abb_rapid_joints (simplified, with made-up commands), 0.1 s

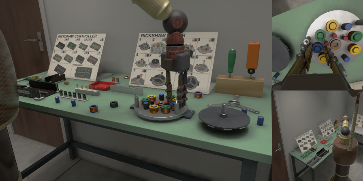R joints 98 70 20 41 0 49 135, -76 -773 54, 0 0 -100, 79 61 0, 37. Torso joints 408. Base. Camera -817 -548 361, 94 -11 -32, -13 -99 -5
MoveAbsJ [97.8,69.9,19.9,41.0,-0.1,48.6,134.5], v10, fine, tool0;
g_MoveTo 36.7;
Set_torso [407.8];
Set_base [0.0,0.0,0.0];

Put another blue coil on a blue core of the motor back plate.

MoveAbsJ [97.8,69.5,19.9,41.3,-0.1,48.8,134.5], v20, fine, tool0;
